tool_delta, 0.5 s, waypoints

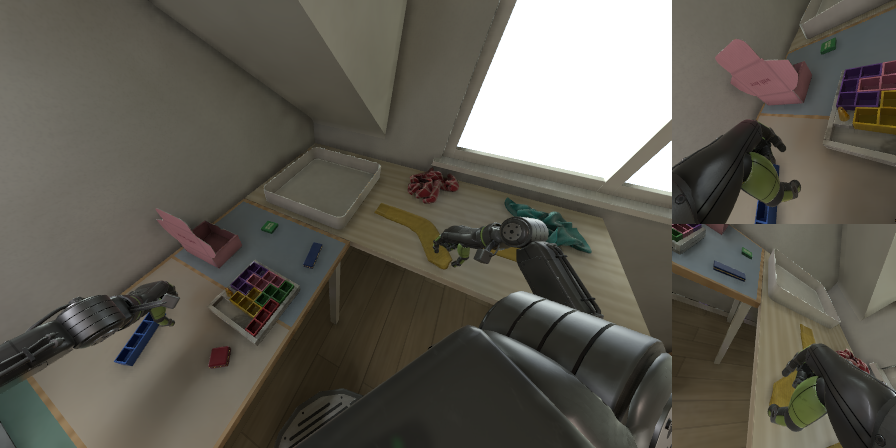R 331 556 400, 1 100 1, -58 0 81, 29, tips 14 16 124, 15 77 125, 7 43 74, -10 40 66, -22 39 60. L -425 574 243, -2 100 -2, 30 -1 -95, 30, tips 15 -16 124, 15 -78 125, 6 -44 74, -10 -40 66, -21 -39 59. Base. Camera 1421, 0 72 69, 100 0 0

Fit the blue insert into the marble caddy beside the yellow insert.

R500500500500500500501t500500500i500500500m500500500r500500500l500500500 L422497518501503539499t500500500i500499500m499500500r500500500l500500500 B500500500
